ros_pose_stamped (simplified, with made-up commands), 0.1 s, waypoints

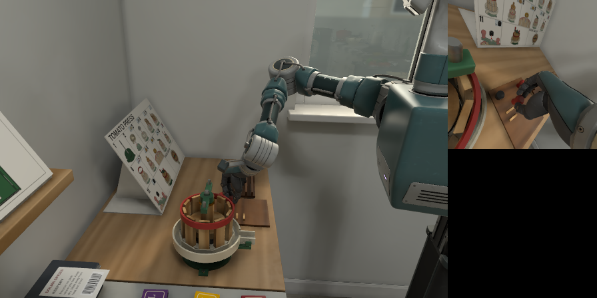R 465 -112 78, 0 0 -100, 71 -71 0, 16, tips 16 31 124, 24 61 125, 6 63 125, -9 40 59, -21 40 53. Base. Camera 292 682 609, 23 -88 -42, -97 -26 2
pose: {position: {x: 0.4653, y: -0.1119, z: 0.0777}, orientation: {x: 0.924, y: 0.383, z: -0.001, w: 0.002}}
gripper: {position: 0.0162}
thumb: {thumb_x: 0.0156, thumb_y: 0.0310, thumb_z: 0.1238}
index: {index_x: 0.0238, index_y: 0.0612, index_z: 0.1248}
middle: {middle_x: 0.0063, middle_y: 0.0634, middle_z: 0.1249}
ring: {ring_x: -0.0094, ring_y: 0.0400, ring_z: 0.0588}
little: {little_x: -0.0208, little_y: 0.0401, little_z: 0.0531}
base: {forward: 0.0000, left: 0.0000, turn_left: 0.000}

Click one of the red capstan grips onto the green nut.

pose: {position: {x: 0.4706, y: -0.1033, z: 0.1041}, orientation: {x: 0.922, y: 0.387, z: -0.003, w: 0.001}}
gripper: {position: 0.0013}
thumb: {thumb_x: 0.0165, thumb_y: 0.0431, thumb_z: 0.1204}
index: {index_x: 0.0230, index_y: 0.0562, index_z: 0.1234}
middle: {middle_x: 0.0061, middle_y: 0.0570, middle_z: 0.1226}
ring: {ring_x: -0.0100, ring_y: 0.0405, ring_z: 0.0578}
little: {little_x: -0.0206, little_y: 0.0401, little_z: 0.0533}
base: {forward: -0.0003, left: -0.0006, turn_left: 0.000}
